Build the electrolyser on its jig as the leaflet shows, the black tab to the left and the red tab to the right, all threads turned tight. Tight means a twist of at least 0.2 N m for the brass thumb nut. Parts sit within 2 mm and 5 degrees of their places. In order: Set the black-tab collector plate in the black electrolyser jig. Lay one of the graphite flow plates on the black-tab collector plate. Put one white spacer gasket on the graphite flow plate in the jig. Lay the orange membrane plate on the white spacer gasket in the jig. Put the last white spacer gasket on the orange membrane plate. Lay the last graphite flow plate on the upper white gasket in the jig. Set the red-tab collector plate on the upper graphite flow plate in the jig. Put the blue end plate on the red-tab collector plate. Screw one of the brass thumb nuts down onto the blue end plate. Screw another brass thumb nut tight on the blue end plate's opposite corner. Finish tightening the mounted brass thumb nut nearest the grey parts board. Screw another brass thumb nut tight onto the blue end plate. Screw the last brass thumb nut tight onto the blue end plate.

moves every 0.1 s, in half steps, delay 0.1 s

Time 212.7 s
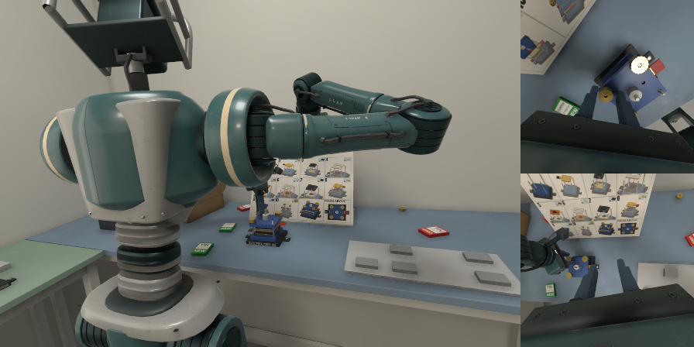C512 R536534459507588547599500484036e573514377 L493588483500600500529500404033e418534483

L498500499501390503500
L497500501501390503500e499522493
L500500500501390503500
L500502500501390503500
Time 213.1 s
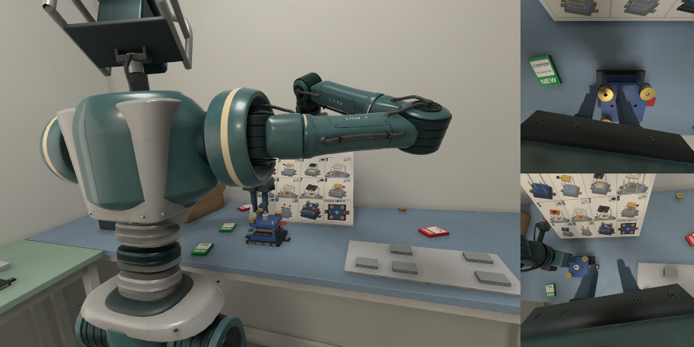C512 R536534459507588546599500484036e573514377 L493587483500600500588500453033e418538482

L500500500501390503500
L498502499501390503500
L500500500501390503500
L500500500501390503500
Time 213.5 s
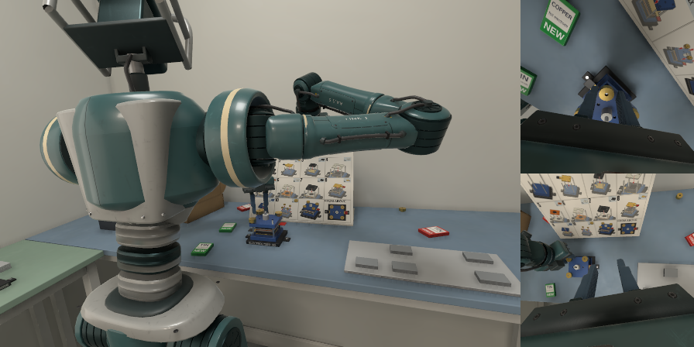C512 R536534459507588547599500484036e573514377 L493588483500600500596500529033e419541480

L500500500501390503500e504524487
L498502499499414502500
L498502499499456502500
L500500500
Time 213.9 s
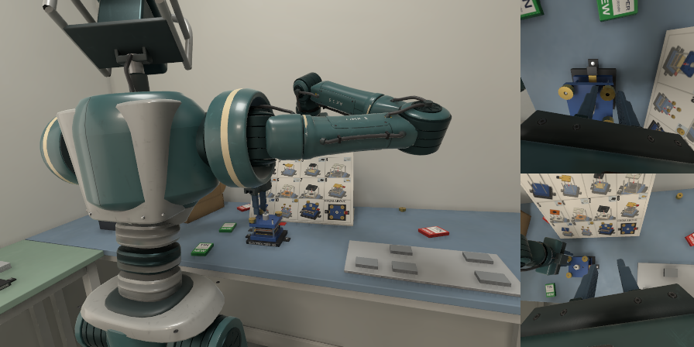C512 R536534459507588546599500484036e573514377 L493588483500600500552500586033e419546478

hold
hold
L500500500500500500482
hold
